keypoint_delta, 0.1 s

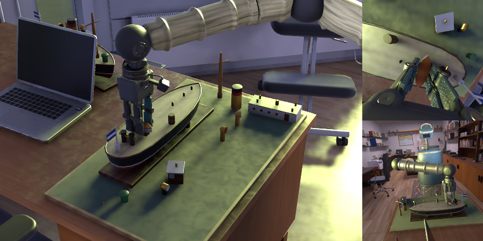R -123 790 1152, 0 100 1, -53 1 -85, 26. Camera 1657, -1 56 83, 100 2 0

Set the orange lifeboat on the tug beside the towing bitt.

R500505499487500477514499522
